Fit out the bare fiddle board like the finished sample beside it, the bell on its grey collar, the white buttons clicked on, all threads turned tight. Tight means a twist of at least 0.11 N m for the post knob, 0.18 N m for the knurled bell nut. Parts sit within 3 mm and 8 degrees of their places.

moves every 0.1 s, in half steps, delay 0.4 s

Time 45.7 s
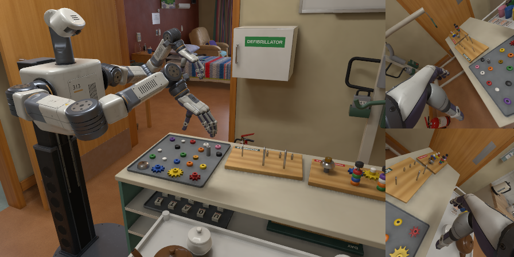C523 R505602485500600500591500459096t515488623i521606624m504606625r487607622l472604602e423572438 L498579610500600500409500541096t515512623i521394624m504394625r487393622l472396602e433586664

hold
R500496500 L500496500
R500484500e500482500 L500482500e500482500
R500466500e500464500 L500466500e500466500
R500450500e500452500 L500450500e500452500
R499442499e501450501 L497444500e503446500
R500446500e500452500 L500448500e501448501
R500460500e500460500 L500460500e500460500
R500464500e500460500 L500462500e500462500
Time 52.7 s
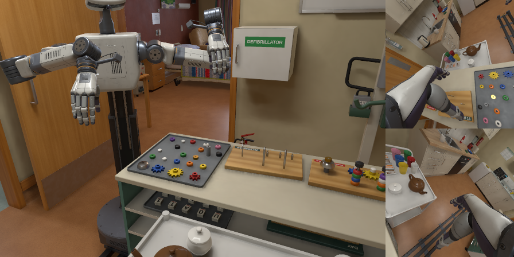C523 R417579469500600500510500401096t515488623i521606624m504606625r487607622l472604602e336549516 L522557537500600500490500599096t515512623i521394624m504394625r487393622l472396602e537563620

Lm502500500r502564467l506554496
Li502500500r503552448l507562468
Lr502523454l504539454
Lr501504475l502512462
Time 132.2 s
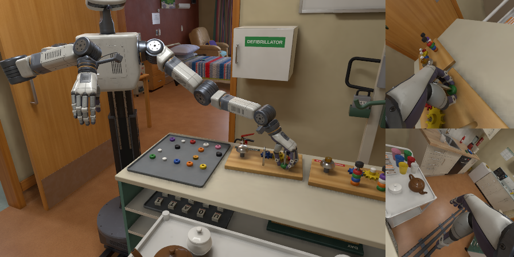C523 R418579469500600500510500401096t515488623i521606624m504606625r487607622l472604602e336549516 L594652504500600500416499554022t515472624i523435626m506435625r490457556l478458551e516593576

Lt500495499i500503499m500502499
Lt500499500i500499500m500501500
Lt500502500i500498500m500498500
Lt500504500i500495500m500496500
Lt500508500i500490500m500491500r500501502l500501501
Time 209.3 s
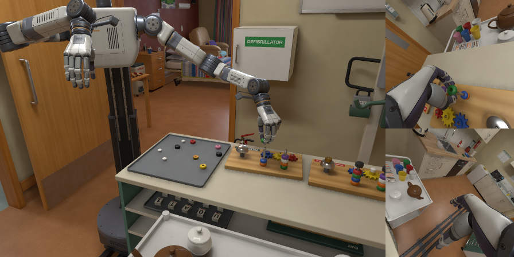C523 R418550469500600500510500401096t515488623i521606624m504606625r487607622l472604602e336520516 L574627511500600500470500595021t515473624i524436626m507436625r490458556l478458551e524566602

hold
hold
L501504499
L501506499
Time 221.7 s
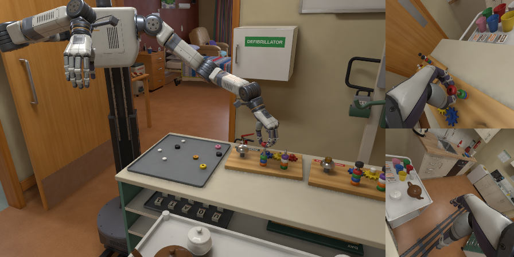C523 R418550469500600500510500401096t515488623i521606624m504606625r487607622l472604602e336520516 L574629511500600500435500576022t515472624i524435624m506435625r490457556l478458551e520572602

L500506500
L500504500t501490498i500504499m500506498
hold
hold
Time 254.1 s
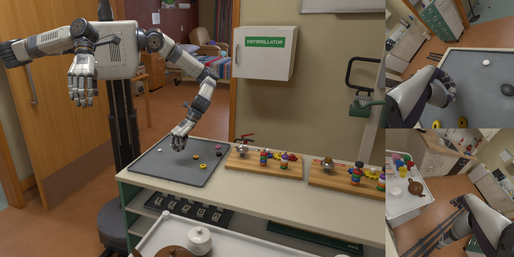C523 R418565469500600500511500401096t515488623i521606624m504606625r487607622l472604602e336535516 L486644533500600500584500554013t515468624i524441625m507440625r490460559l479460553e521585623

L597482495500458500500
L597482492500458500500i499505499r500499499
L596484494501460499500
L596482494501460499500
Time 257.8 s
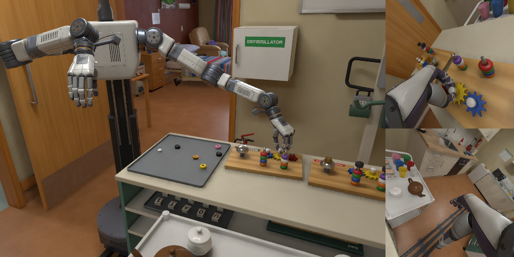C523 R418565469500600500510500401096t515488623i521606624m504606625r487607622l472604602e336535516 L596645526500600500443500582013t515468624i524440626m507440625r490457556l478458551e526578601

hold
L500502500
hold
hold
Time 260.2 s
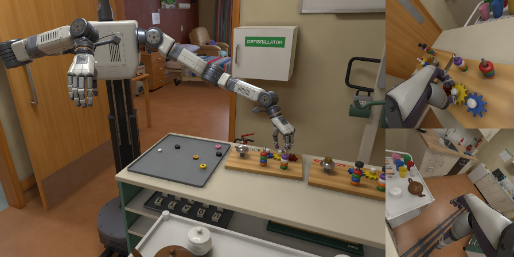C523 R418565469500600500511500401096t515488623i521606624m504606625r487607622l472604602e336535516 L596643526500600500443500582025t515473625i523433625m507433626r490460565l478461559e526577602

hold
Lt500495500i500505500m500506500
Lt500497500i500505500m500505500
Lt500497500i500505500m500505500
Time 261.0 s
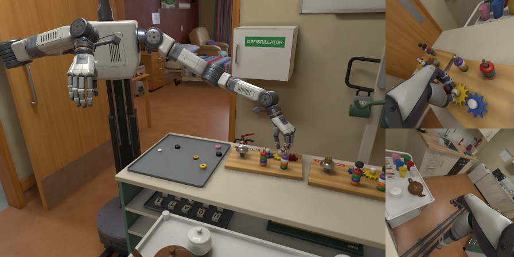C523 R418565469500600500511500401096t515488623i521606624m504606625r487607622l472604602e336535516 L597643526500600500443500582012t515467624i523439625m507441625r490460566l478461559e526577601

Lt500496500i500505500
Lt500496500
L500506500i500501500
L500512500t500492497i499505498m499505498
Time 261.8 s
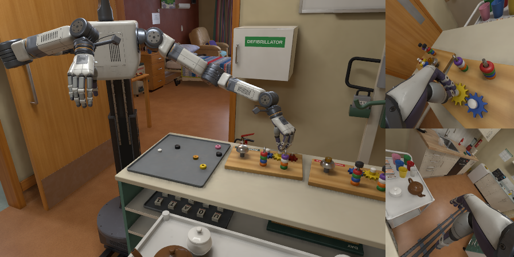C523 R418565469500600500511500401096t515488623i521606624m504606625r487607622l472604602e336535516 L597643526500600500443500582000t515460625i524449626m507449625r490460566l478461559e526577601

L500554497t500493498i499502500m498502500r500499498
L500562500503500503500
L500564500r500499500
L500560500m500501500r500500501
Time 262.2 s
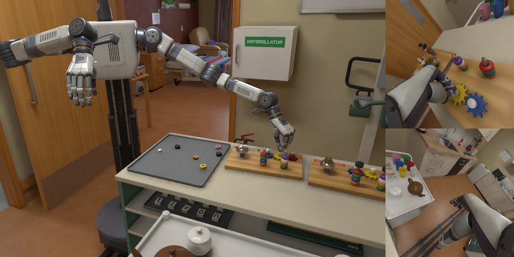C523 R416564470501600500511500401096t515488623i521606624m504606625r487607622l472604602e336535516 L597644526501600499443502582000t515459624i524452625m507453624r490460563l479461557e525578599

L500544500l500500501
L500526500
L500508500
L499494501
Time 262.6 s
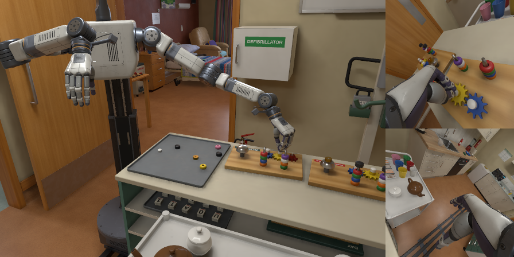C523 R415564470501600499510499401096t515488623i521606624m504606625r487607622l472604602e336535516 L597644526502600499443502582000t515461625i523452625m506454624r490459561l479461556e525577596

L499490501
Lt500494498i500501499m500499500
Lt500493498i499502499r500500501
Lt500492497i499503499m500501499
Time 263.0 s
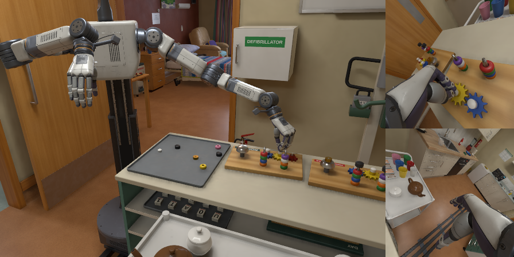C523 R417565469500600500510500401096t515488623i521606624m504606625r487607622l472604602e336535516 L597644526500600501443500582000t515460624i523451625m506454624r490459562l478461557e526577600

Lt501489496i499505498m500503498r500500499
Lt501488496i499506498l501500499
Lt501488495i498506497m500504497r500499498
L500502500t500491497i498504498m500503499r500500497l501499498
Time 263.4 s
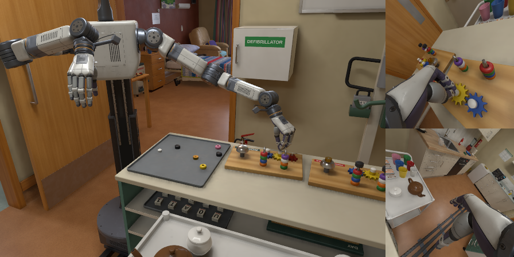C523 R417565469500600500510500401096t515488623i521606624m504606625r487607622l472604602e336535516 L596642526500600500443500582000t515459624i524450625m506452625r490459563l478461557e526577602

Lt500498499i499501499m500499500r500500497l500500498
Lr499499498l500499498
L501500499r499499500
Ll500499500
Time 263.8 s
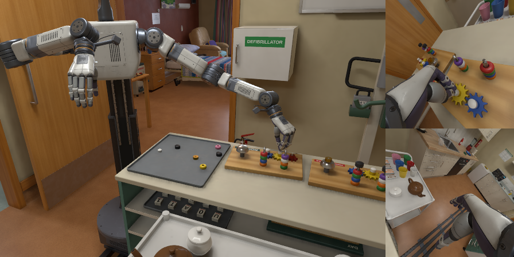C523 R418565469500600500511500401096t515488623i521606624m504606625r487607622l472604602e336535516 L597643526500600500443500582000t516457624i524450625m506452624r490459561l479460556e526577602

Lr500500501l500500501
L499500501t500499499i500501500m500499501r500500501
L496500504t500506500i501493501m500492501r500501503l501501502
Lt500513501i502487501m500488501r500502504l501502503
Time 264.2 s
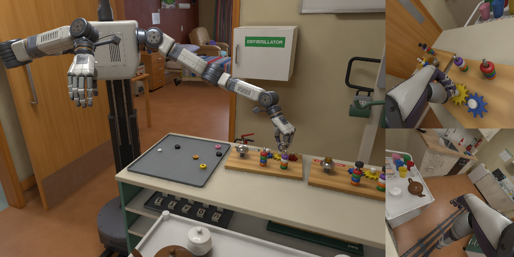C523 R418565469500600500511500401096t515488623i521606624m504606625r487607622l472604602e336535516 L597643526500600500443500582000t516458624i524449625m506451624r490458559l479459554e526577601

Lt499515501i500484501m500484501l501501503
L500500500i499488499r500501503l500501503
L500504500i498495499m500493500r500500502
L500510500
L500518500r500499501
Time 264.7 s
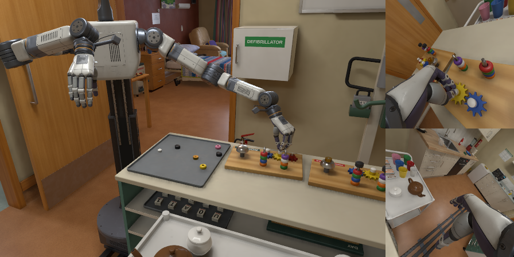C523 R418565469500600500511500401096t515488623i521606624m504606625r487607622l472604602e336535516 L596643526500600500443500582004t516463624i525444626m506444625r490460562l479460556e526577602

L500520500
L500518500
L500510500
hold
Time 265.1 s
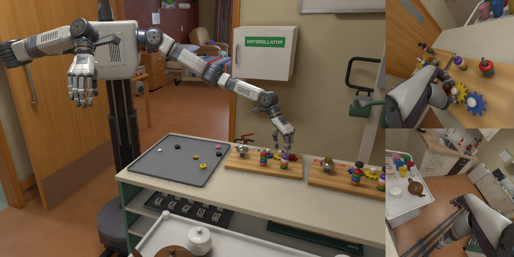C523 R418565469500600500510500401096t515488623i521606624m504606625r487607622l472604602e336535516 L596644527500600500443500582026t515474625i523433625m506433625r490460565l478461559e526578602

hold
hold
hold
hold
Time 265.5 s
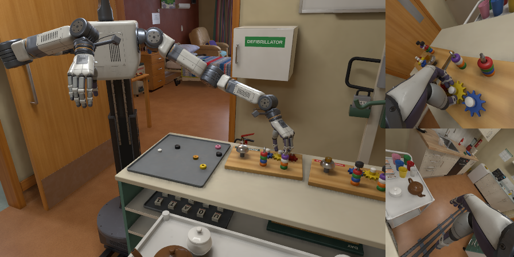C523 R418565469500600500510500401096t515488623i521606624m504606625r487607622l472604602e336535516 L596647526500600500443500582026t515474625i523433625m506432625r490460566l478461559e525579600

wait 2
Lt500494500i500504500m500505500
hold
Lt500494500i500505500m500505500
Lt500495500i500505500m500505500
Lt500495500i500505500m500505500
Lt500499500i500501500m500501500
Lt500496499m500501499r500500499
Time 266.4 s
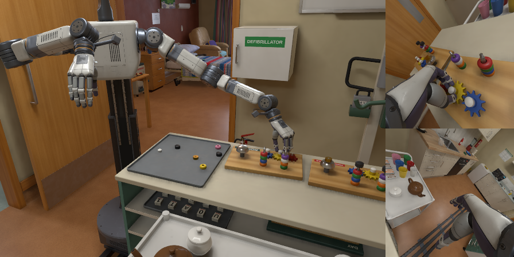C523 R418565469500600500511500401096t515488623i521606624m504606625r487607622l472604602e336535516 L596647526500600500443500582018t515469625i523436625m506437625r490460566l478461559e525579600

L499500501r500500498l500499499
L499498501l501499498
L500496500i500502499r500500498
L500492500
L499488499
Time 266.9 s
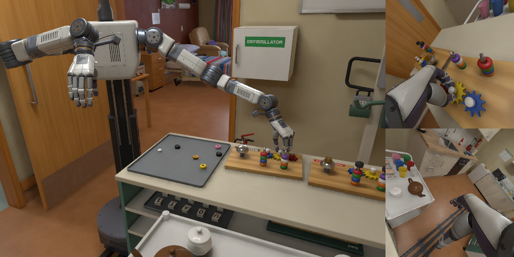C523 R418565469500600500511500401096t515488623i521606624m504606625r487607622l472604602e336535516 L596647526500600500443500582015t515468625i524438626m506438626r490460565l478461559e525579600

L500484500
L500480500
L500482500t501497499m500504499r500499499l500500499
L500488500t500498499i500501500m500502499
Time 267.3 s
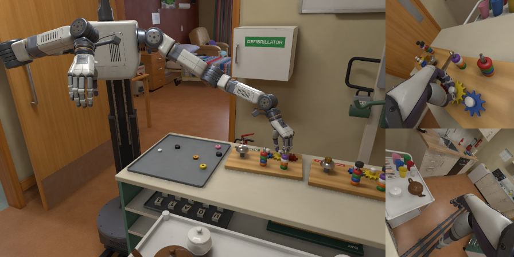C523 R418565469500600500511500401096t515488623i521606624m504606625r487607622l472604602e336535516 L596646527500600500443500582014t515467625i524439625m506437626r490460563l479460557e525579601

L500492500
Lt500497501i500503501m500504501r500501503l500501503
Lt500498501m500503501
Lt500497500i500504500m500504500
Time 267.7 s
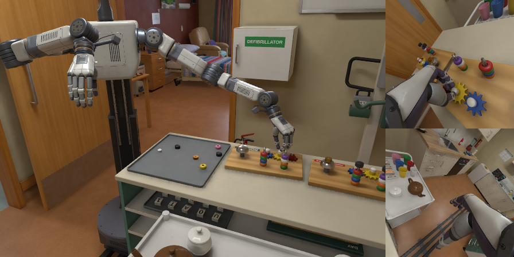C523 R417565469500600500510500401096t515488623i521606624m504606625r487607622l472604602e336535516 L596643527500600500443500582009t515464624i524440625m506440625r490459563l479460557e526577602

Lt500495500i500506500m500506500r500500501
Lt500495500i500506500
Lt500499500i500503500m500501500
Lt500497499i499503499m500502499r500500499l500499499
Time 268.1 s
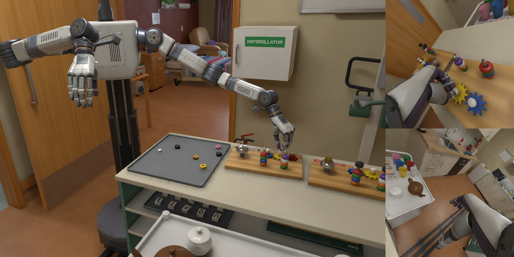C523 R418565469500600500511500401096t515488623i521606624m504606625r487607622l472604602e336535516 L596642527500600500443500582004t515462625i524443626m506444625r490460565l479461559e526577603

Lt500496499m500502499r500500498
L496490502497500503500t500499500i500499500m500500499
L489478503495502509500t500508500i501490501m500491500r500499500
L479478508488504516500t500516500i501485500m500488500r500500502l501500501
L471486511484504523500t500517500i499489499m500484501
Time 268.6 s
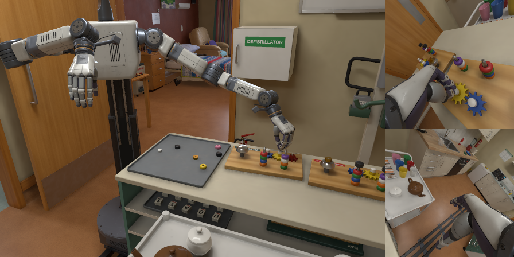C523 R418565469500600500511500401096t515488623i521606624m504606625r487607622l472604602e336535516 L596642527500600500443500582000t515459624i524448626m506448625r490460566l479461559e526577603

L464494513480504528500i500490499m500489500
L464494513480504528500t500505500i500495500
L464496513480504528500
L464496513481506529500
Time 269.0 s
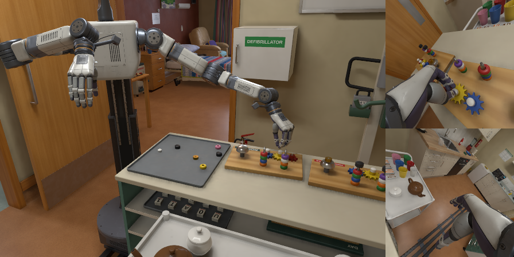C523 R418565469500600500511500401096t515488623i521606624m504606625r487607622l472604602e336535516 L594639527495600496444500583008t515464625i524440626m507441625r490460565l479460559e527577606

L462498511480506530500
L465496511480506528500
L469496510483504525500
L476498508488502519500
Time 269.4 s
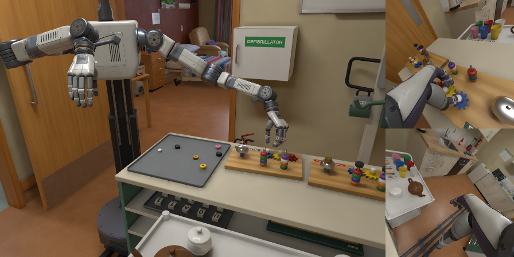C523 R418565469500600500511500401096t515488623i521606624m504606625r487607622l472604602e336535516 L586638529476596483446502584030t515476625i524431625m507431625r490460566l479461559e526579612

L485498505492502512500
hold
L500500500499500501500
hold
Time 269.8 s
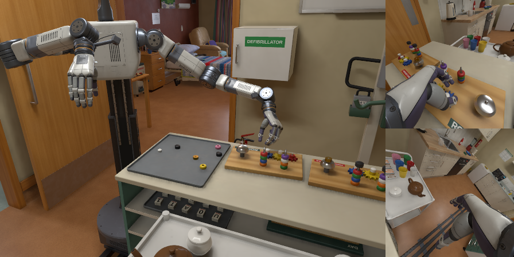C523 R418565469500600500511500401096t515488623i521606624m504606625r487607622l472604602e336535516 L578636531458586472449503586030t515476625i524431626m507430625r490460566l479461559e523583613

L500500500
hold
hold
Li500499500
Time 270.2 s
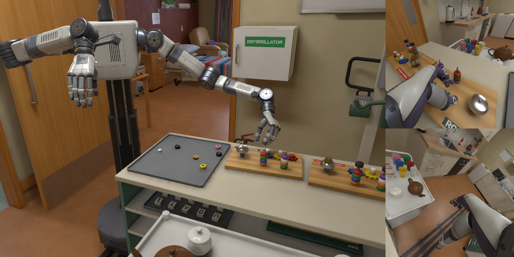C523 R418565469500600500510500401096t515488623i521606624m504606625r487607622l472604602e336535516 L576636531453583469450504586030t515476625i524431626m507430625r490460566l479461559e522584614

Lt500505501i499492502m499506497
Lt500517502i497480502m498520483
Lt500529500i497470500m499525465
Lt500530498i494474497m501519456
Lt500521497i494483496m501507470
Lm501500485
Lm500499494
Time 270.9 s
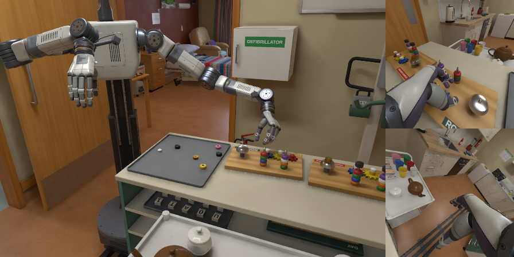C523 R418565469500600500511500401096t515488623i521606624m504606625r487607622l472604602e336535516 L576636531453583469449504586036t515481626i523422627m505438620r490460566l479461559e522584614

hold
L490500502500502500500t500488501i499508501
L463502507500512500500t500484501i499511501
L433502514500520500500t500486501i500513501
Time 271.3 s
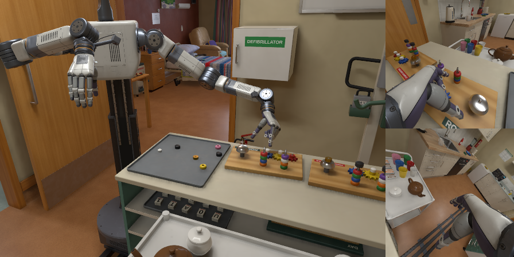C523 R418565469500600500511500401096t515488623i521606624m504606625r487607622l472604602e336535516 L576636531453583469449504586069t515511623i516396624m506457578r490460566l479461559e522584614

L407502518500528500500t500489500i500513500
L393502521500532500500t500487500i500513500
L389502523499534501500t500487500i500512500e478514553
L389502523500534503500t500489500i500513500
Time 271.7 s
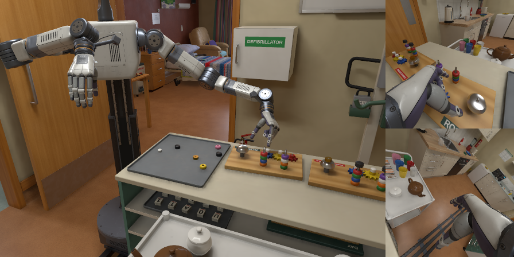C523 R418565469500600500511500401096t515488623i521606624m504606625r487607622l472604602e336535516 L573636532452583470452504588058t515502625i515402625m506456574r490460566l479461559e522585616

L389500520501532501500t500491500i500512500
L389502520500532500500t500499500i500504500
L390500521499534501500t500499500i500502500m500500499r500500499l500500499
L388502521500534503500t500497500i500503500m500500501r499500500l500501500
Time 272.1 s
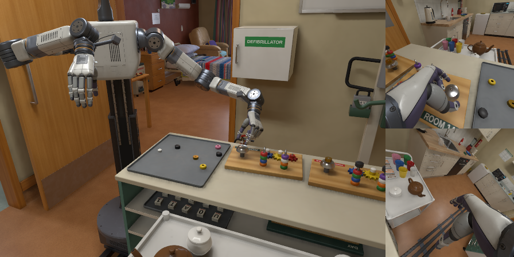C523 R418565469500600500511500401096t515488623i521606624m504606625r487607622l472604602e336535516 L552637536447583481471504596035t515487625i515418625m506456574r490460566l479461559e517589627

L389500520501534501500
L389502520500534500500t500499500i500501500m500500501r500500501l500500501
L390500521499532501500t500497499i500503499m500500499r500500499l500500499
L390502521500532503500t500498500i500501500m501500500r500499500l500499500
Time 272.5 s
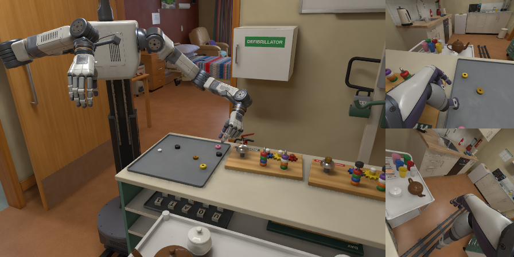C523 R418565469500600500510500401096t515488623i521606624m504606625r487607622l472604602e336535516 L530637541444583494494504600025t515481625i515427625m506456574r490460566l479461559e512591635

L388502521501534501500t500496500i500503500m500500499r500500499l500500499e493502510
L389502520500534500500t500498500m500500498r500499498l500500499e497500506
L389500520499532501500t499500500i499500500m500500501r500500501l500500501
L389502520499532501500t500501500m500500501r500500501
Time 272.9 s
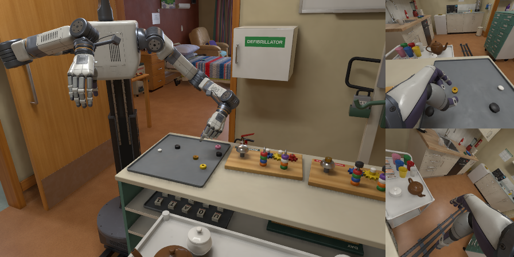C523 R418565469500600500510500401096t515488623i521606624m504606625r487607622l472604602e336535516 L507637546444583507517504598020t515478625i515429625m506456574r490460566l479461559e509592640

L388504521500532500500
L392512520500532500500
L411532516501526501500
L437552512501518501500
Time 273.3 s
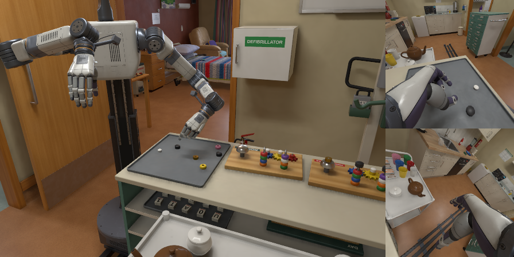C523 R418565469500600500510500401096t515488623i521606624m504606625r487607622l472604602e336535516 L484637550447583520540504592016t515475624i515432625m506457573r490459565l478461559e507593642

L466562507500510500500
L487556502
L499534501
L500512500
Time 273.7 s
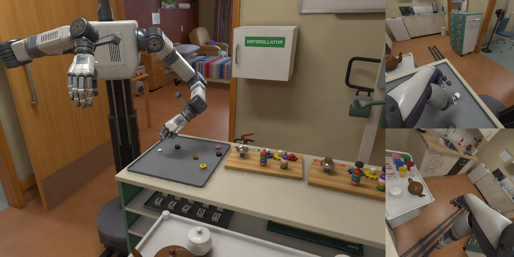C523 R417565469500600500510500401096t515488623i521606624m504606625r487607622l472604602e336535516 L463641555453583531559503581017t515476624i515430625m506457574r490460566l478461560e505596639

L500502500
hold
hold
L501512499
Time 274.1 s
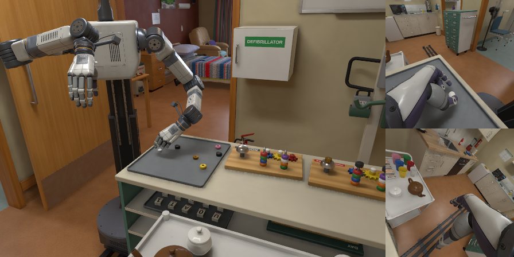C523 R418565469500600500511500401096t515488623i521606624m504606625r487607622l472604602e336535516 L458651556454582533562503578017t515476624i515430625m506457574r490460566l478461560e502599637

L501524499
L501530499
L501524499
L500516500
L500510500
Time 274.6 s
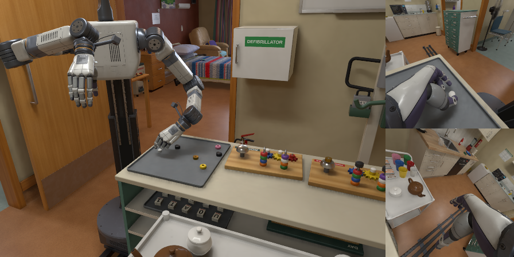C523 R418565469500600500511500401096t515488623i521606624m504606625r487607622l472604602e336535516 L459652556454583533562503578017t515476624i515430625m506457574r490460566l478461560e501600637

hold
Lt499500500
hold
Lt498500500
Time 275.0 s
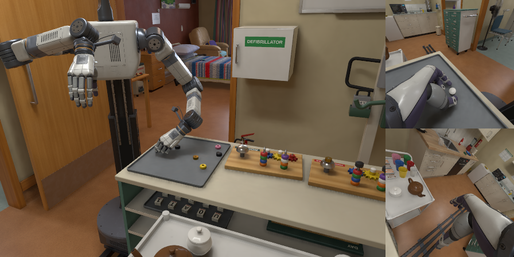C523 R418565469500600500510500401096t515488623i521606624m504606625r487607622l472604602e336535516 L459657556454583533562503578017t515476624i515430625m506457574r490460566l478461560e500601636

hold
Lt498488500i501512500
L499502501
Lt499495500i501505500
Lt499494498i501505498m500500499r500500499l501500499
Lt499491497i501508497m500500497r500500497l501500497
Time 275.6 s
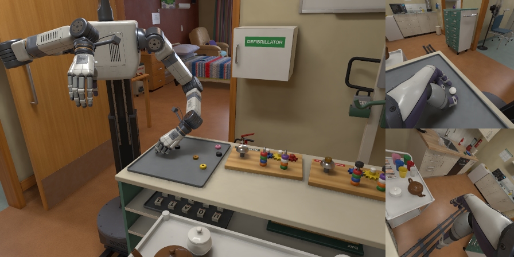C523 R418565469500600500511500401096t515488623i521606624m504606625r487607622l472604602e336535516 L459657555454583533562503578017t516476624i515431625m506457574r490460566l478461560e500601636

hold
L500484500t499490498i501508498m500500497r500500497
L503452500m500500497r500500497l501500497
L520430496499494501500t500492498i501507498m500500497
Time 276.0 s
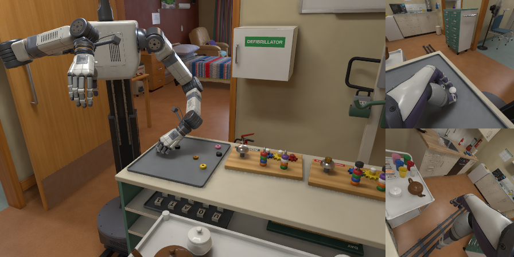C523 R418565469500600500510500401096t515488623i521606624m504606625r487607622l472604602e336535516 L459657555454583533562503578007t517469625i516438625m506456574r490460566l479461559e500601636

L539430493499484501500t501496499i501505499m500500497r500500497
L559448489501472501500m500500497r500499498l500499498e510480531
L575466487501464501500l500499499
L584480486500460500500i500504499m500500499
